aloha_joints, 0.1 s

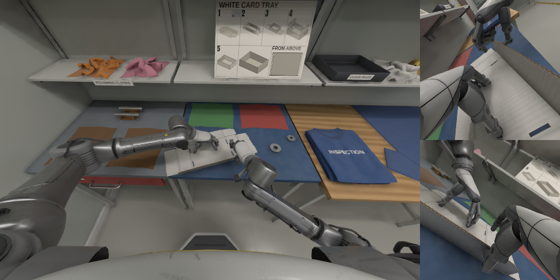R joints 6 33 -47 124 -20 -54 52, 531 -114 58, 45 14 -88, 84 27 47, 31, tips 14 17 123, 16 81 124, 6 47 80, -11 43 72. L joints 50 40 -69 106 60 -47 -1, 578 23 16, 2 -3 -100, -29 96 -3, 104, tips 9 10 133, 25 -108 136, 6 -112 136, -11 -113 132. Torso joints 725. Base. Head 0 50. Camera 129 0 639, 64 0 -77, 0 -100 0
[0.864, 0.705, -1.198, 1.856, 1.046, -0.813, -0.016, 1.00, 0.009, 0.010, 0.133, 0.025, -0.108, 0.136, 0.006, -0.112, 0.136, -0.011, -0.113, 0.132, 0.105, 0.573, -0.821, 2.171, -0.347, -0.944, 0.903, 0.30, 0.014, 0.017, 0.123, 0.016, 0.081, 0.124, 0.006, 0.047, 0.080, -0.011, 0.043, 0.072, 0.725, 0.000, 0.000, 0.000, 0.001, 0.873]

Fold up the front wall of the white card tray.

[0.871, 0.693, -1.211, 1.836, 1.054, -0.831, -0.016, 1.00, 0.009, 0.010, 0.133, 0.025, -0.113, 0.134, 0.005, -0.115, 0.136, -0.011, -0.113, 0.132, 0.135, 0.565, -0.817, 2.157, -0.322, -0.955, 0.898, 0.15, 0.015, 0.022, 0.122, 0.017, 0.080, 0.123, 0.006, 0.047, 0.080, -0.011, 0.043, 0.072, 0.724, 0.000, 0.000, 0.000, 0.002, 0.873]
